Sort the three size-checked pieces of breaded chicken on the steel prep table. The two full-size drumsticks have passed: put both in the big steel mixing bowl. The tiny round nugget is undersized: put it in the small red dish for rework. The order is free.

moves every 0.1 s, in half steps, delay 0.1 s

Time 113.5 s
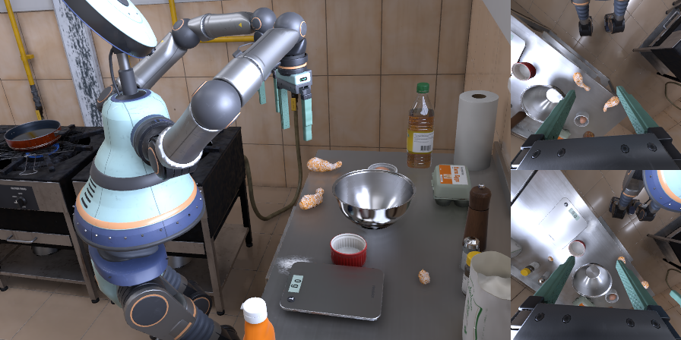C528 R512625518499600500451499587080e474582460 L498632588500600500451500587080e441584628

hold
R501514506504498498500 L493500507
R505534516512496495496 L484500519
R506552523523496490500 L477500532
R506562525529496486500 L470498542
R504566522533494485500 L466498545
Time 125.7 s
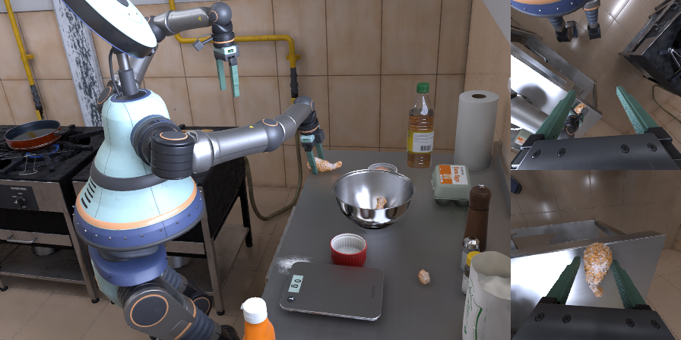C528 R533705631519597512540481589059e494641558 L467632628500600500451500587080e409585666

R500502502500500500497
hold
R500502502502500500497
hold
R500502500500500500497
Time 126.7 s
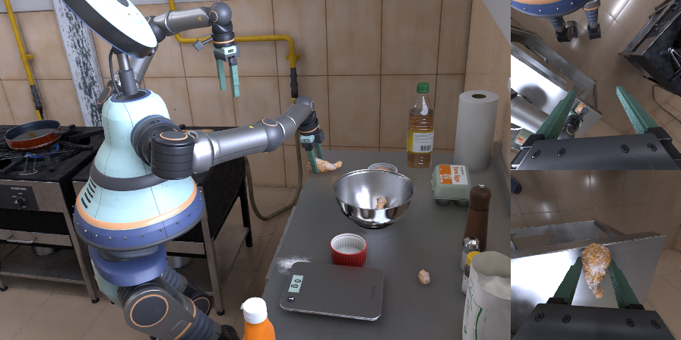C528 R533705631519597512540481589046e494641558 L467632628500600500451500587080e409585666

hold
R502500500500500500497
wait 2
R500500500
hold
R500498498
R503480494
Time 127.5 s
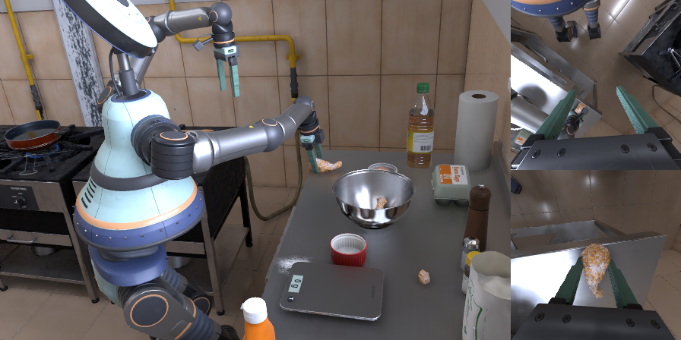C528 R533705631519597512540481590044e494641558 L467632628500600500451500587080e409585666

R505460488
R508440473
R514428457500500502500
R519428439
R522436426500500502500e545488424
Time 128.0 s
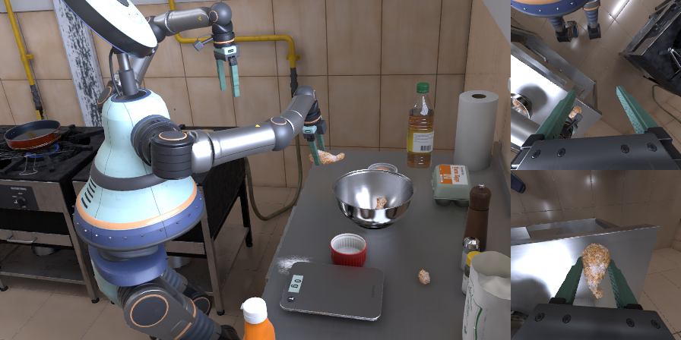C528 R536691624519598512540481589044e504635546 L467632628500600500451500587080e409585666

R527448414500500504500
R530458406
R530468404498500502500
R530472402498500502500
R530474402
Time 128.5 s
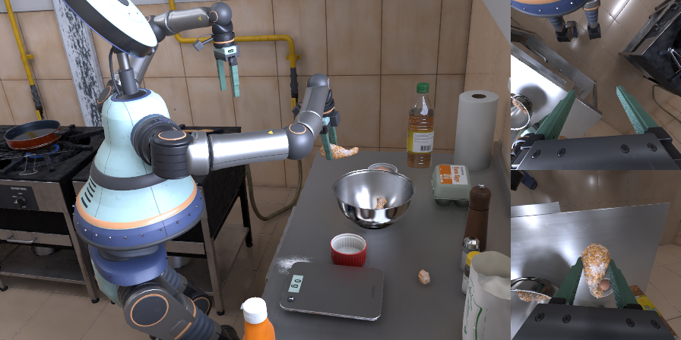C528 R543680602517598512541482589044e512634527 L467632628500600500451500587080e409585666

R532474402498500502500
R531474400498500504500
R531474400
R530474402
R530478404498500502500
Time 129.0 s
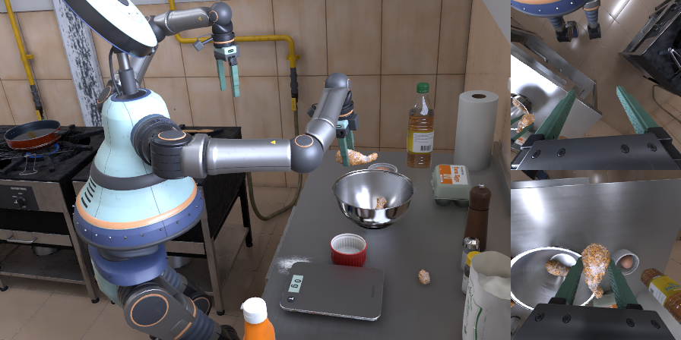C528 R552673575514598511541484590044e514632505 L467632628500600500451500587080e409585666

R527496418
R522512436498500502500
R511520463
R505520484
hold
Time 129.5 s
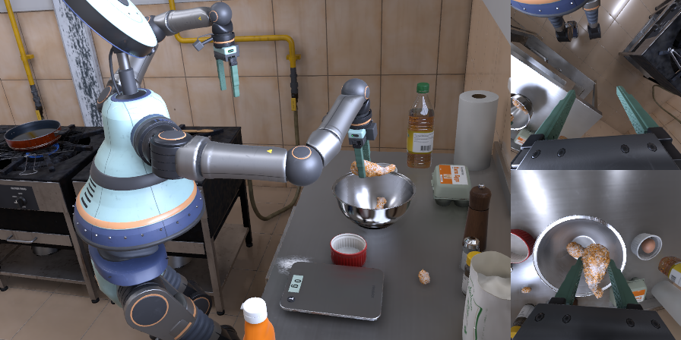C528 R558673556513599510542486590044e512632491 L467632628500600500451500587080e409585666

R500504500
hold
hold
R498524504
R493552507
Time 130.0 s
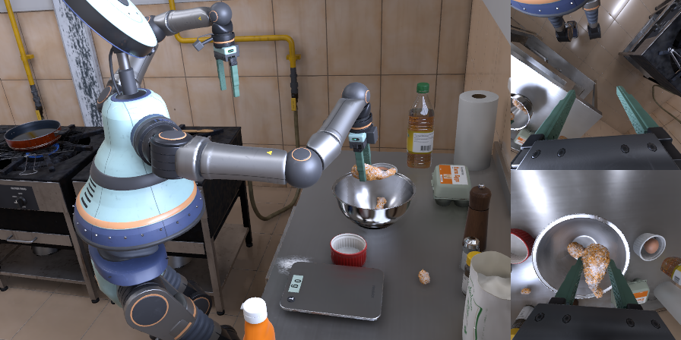C528 R558675556513599510542486590044e512632491 L467632628500600500451500587080e409585666

R493576507500500502500
R495582508
R496572506
R498554502
R500534500
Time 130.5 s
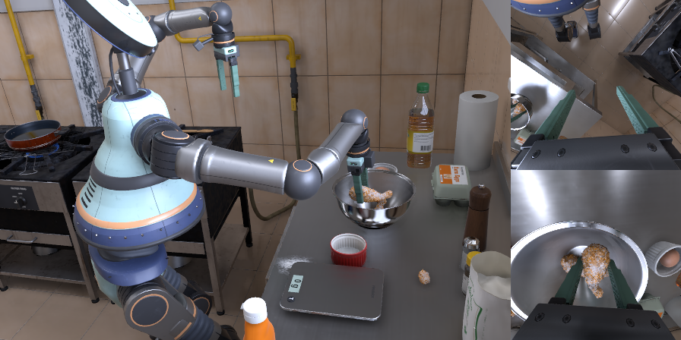C528 R557694557512599510542486590044e511640491 L467632628500600500451500587080e409585666

R500518500500500500511
R500508500
hold
hold
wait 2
R501474492
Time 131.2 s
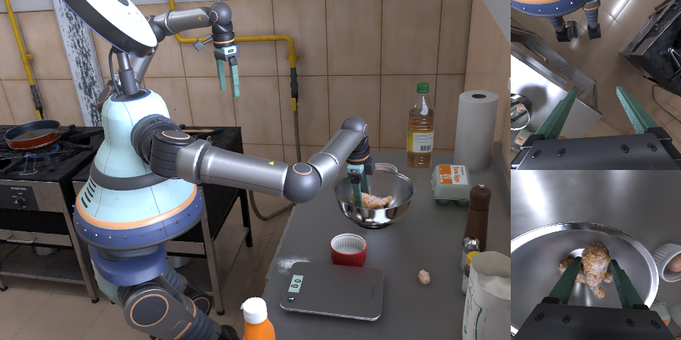C528 R557698557512599510542486590055e510642491 L467632628500600500451500587080e409585666

R504446482502504500500
R509428471502516502500
R512420457501530506500
R515426441501536508500
R518440427499536508497
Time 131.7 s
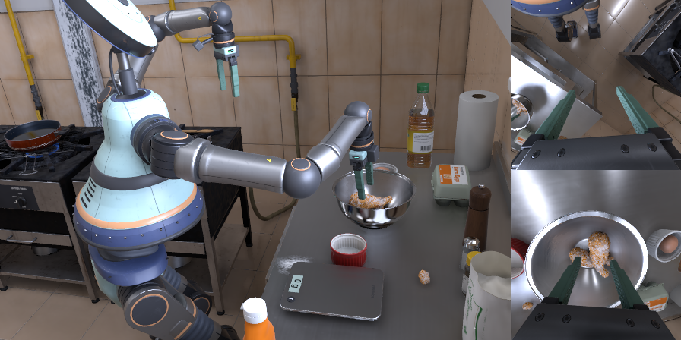C528 R558684551511599509552486584055e510636487 L467632628500600500451500587080e409585666

R523462418499534508500
R524480410499534506500
R526496406499536506500
R526506404499538506497
R524514406499536506500
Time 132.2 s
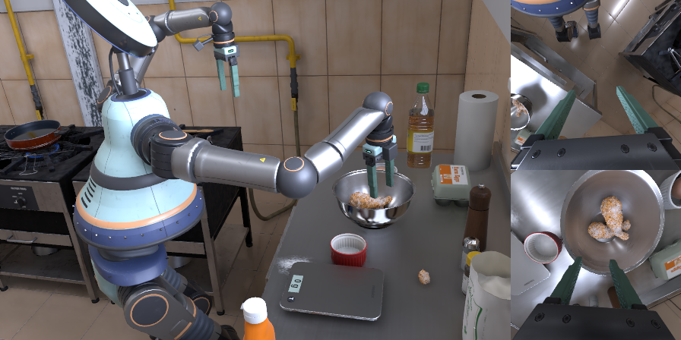C528 R565675528507600506578490561052e507632478 L467632628500600500451500587080e409585666

R524516404497536506497
R526518408498536504500
R526518406498536504500
R526516404498536504500
R524518408498536504497
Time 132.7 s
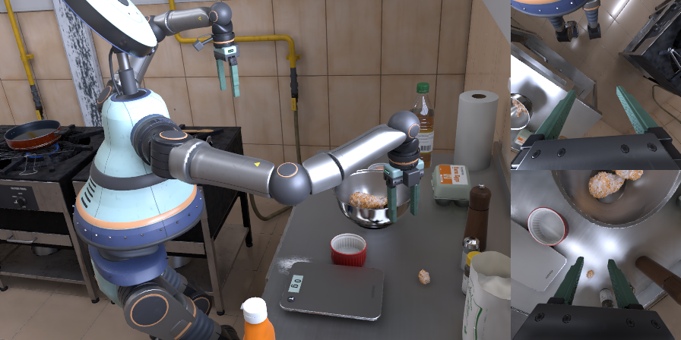C528 R572679502504600503595495531046e504631472 L467632628500600500451500587080e409585666

R523534418498536504500
R520552429498534504500
R512564453496526504500
R506566474496518502500
R505550488498510500500
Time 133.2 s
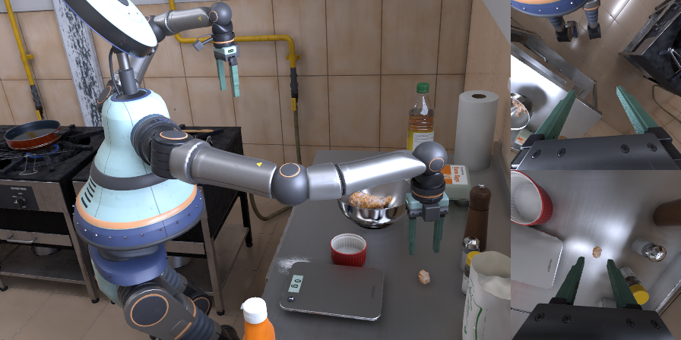C528 R577692482500600500600500499043e506634475 L467632628500600500451500587080e409585666

R503526494500504500497
R502510500
hold
R500500500
hold
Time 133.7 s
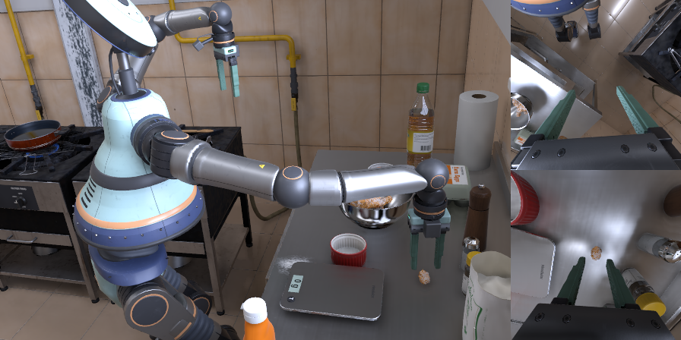C528 R578697481500600500600500496040e506636476 L467632628500600500451500587080e409585666

hold
hold
R499526506500500500497
R499552510
R499550508
R500532504
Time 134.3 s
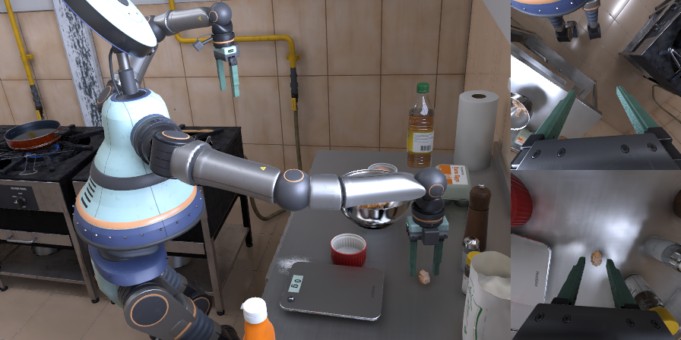C528 R577704482500600500600500496040e506638477 L467632628500600500451500587080e409585666

R500516502
hold
R500500500500500500497
hold
R500498498500500500497
